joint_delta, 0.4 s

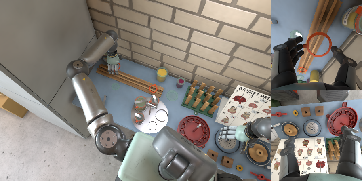R joints 143 62 -127 142 -80 23 73, 351 -290 267, -1 0 -100, 0 100 0, 126, tips 0 -75 145, 23 74 147, 0 74 147, -23 74 147. L joints 98 57 -113 70 -76 10 -59, 561 502 117, -1 0 -100, 95 30 -1, 82, tips 0 52 145, 23 -46 147, 0 -48 147, -23 -46 147. Torso joints 780. Base. Camera -22 76 1291, 37 18 -91, 40 -91 -1

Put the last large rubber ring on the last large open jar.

R501500500501500501501500 L519452474538519514759496t500498500i500502500m500502500r500501500 B500500500
